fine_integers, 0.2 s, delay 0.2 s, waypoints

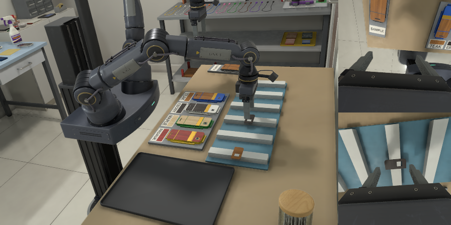R 645 -47 63, 0 0 -100, 1 -100 0, 73. L 338 351 224, 0 -1 -100, 1 -100 1, 110. Base. Camera 866 -1118 712, -40 77 -50, 91 38 -14
64469,-4729,6287,31401,118,-42,7300,33763,35145,22417,31333,189,72,10977,0,0,0

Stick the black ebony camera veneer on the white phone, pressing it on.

64548,-4747,5410,31429,201,28,7300,33259,38504,22729,31427,76,45,10978,-7,2,4
